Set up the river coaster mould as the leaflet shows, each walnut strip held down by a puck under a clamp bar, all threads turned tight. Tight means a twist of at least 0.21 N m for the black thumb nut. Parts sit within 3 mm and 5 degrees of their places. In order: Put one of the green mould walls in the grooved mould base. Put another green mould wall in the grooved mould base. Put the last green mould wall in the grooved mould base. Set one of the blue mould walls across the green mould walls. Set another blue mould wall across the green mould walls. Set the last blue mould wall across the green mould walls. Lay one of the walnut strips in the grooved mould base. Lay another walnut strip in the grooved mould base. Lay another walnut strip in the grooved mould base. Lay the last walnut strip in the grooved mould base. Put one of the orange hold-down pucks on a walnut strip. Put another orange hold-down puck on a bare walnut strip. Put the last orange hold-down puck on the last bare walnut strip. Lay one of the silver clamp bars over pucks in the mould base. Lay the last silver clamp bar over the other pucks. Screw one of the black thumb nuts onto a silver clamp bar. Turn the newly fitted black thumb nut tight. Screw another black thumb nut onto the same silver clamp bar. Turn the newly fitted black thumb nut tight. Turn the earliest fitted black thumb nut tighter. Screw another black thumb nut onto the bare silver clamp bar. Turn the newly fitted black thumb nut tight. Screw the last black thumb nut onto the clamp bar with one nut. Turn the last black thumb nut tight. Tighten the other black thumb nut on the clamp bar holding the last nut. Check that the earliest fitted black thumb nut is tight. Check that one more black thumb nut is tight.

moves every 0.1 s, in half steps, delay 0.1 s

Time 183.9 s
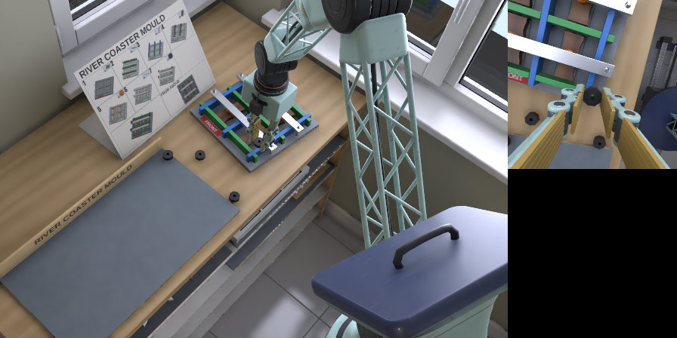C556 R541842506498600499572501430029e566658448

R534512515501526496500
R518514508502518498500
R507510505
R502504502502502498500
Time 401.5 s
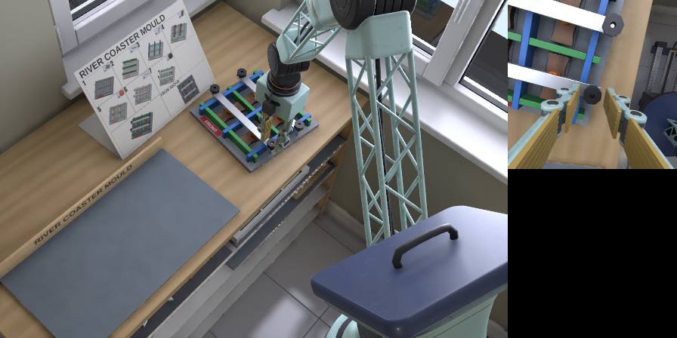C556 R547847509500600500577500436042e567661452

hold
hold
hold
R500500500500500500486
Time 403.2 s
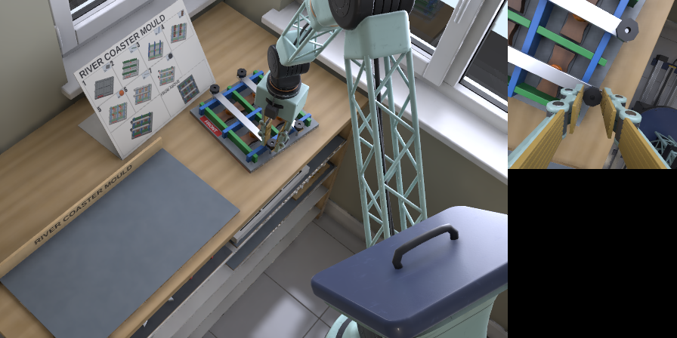C556 R547848509500600500587500451031e567662453

R500500500500498500510
hold
hold
hold
hold
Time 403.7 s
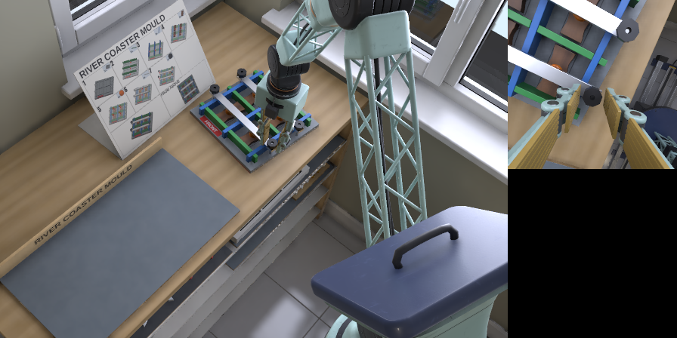C556 R547848509500600500588500452041e567662453

hold
R500486500
R498470502500498500500
R487454513500494500500
R472452531500490500500
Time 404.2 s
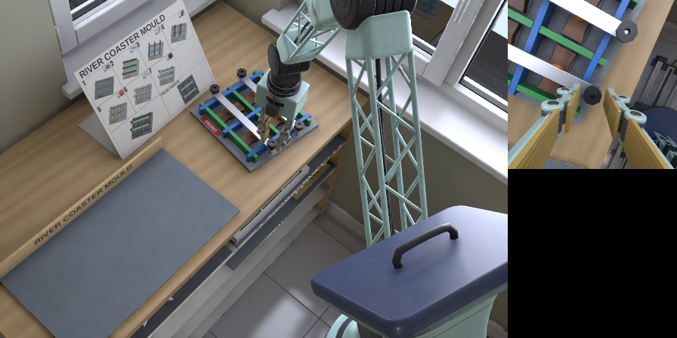C556 R547846509500600500588500453041e567660451

R453462554500486500500
R438478569500484500500
R430492579500482500500
R428500580500482500500
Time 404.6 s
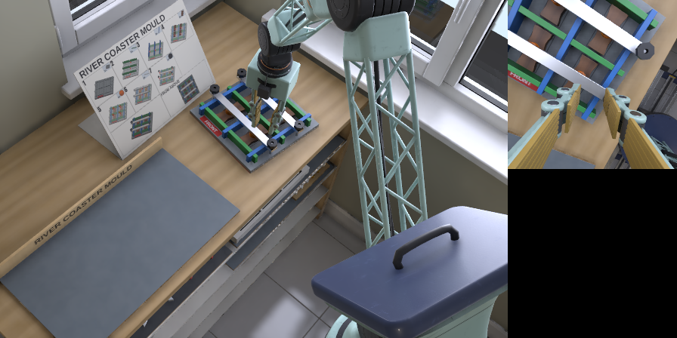C556 R536837521500600500593500462041e562663452

R428502582500482502500
R428504582502482502500
R428502582502482502500
R427502578505482503500
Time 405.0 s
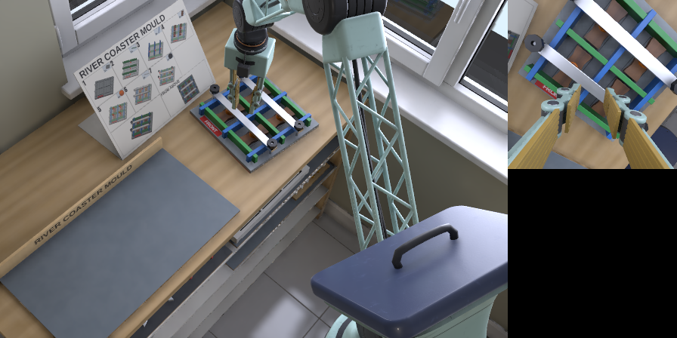C556 R523837536501600498596499474041e556671458

R433504575505484503500
R440502569505486503500
R448506559505488503500
R461510546503490503500
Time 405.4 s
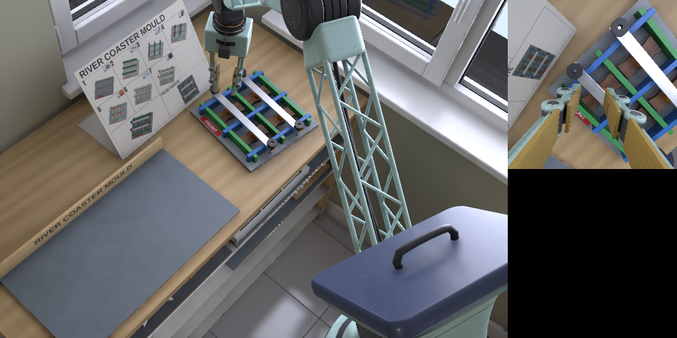C556 R507837553501600499599499486041e547685467

R476512528503492503500
R486516518
R493510506504498501500
R498504502
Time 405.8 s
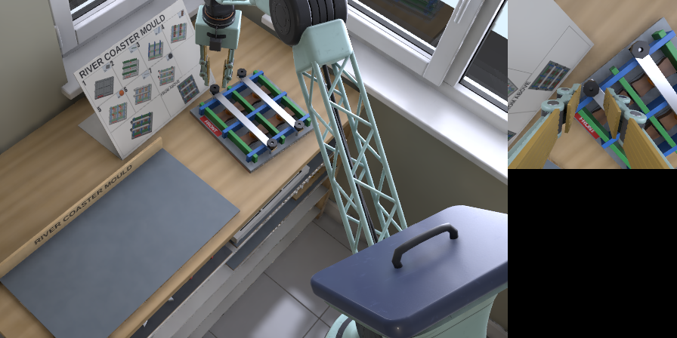C556 R503839558501600499600499491041e545690470

hold
hold
R500512500500498502500
R500524500500494500500
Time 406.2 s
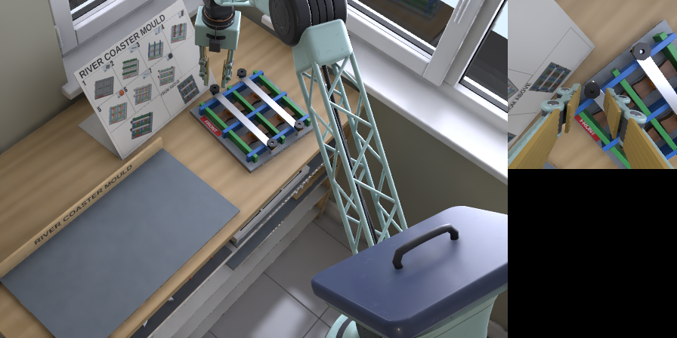C556 R502840558500600500600500492041e545690470

R500534502
R500536500500498500500
R500528500
R500520500
